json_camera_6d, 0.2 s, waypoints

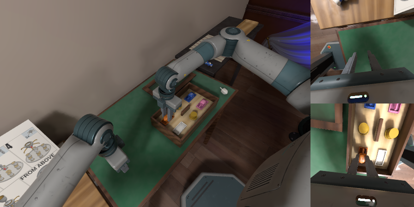R 60 66 754, 7 62 78, 72 51 -47, 25. L -128 227 561, 7 62 78, -72 -51 47, 42. Base. Camera 702, -7 -62 -78
{"right": {"position": [0.060, 0.066, 0.754], "rotation": [0.694, -0.592, 0.410, 0.717, 0.514, -0.471], "gripper": 0.025}, "left": {"position": [-0.128, 0.227, 0.561], "rotation": [-0.690, 0.596, -0.410, -0.720, -0.510, 0.471], "gripper": 0.042}, "base": [0.000, 0.000, 0.000]}

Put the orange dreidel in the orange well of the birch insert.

{"right": {"position": [0.061, 0.073, 0.760], "rotation": [0.687, -0.600, 0.409, 0.723, 0.512, -0.464], "gripper": 0.000}, "left": {"position": [-0.128, 0.227, 0.561], "rotation": [-0.691, 0.596, -0.409, -0.719, -0.508, 0.474], "gripper": 0.042}, "base": [0.000, 0.000, 0.000]}
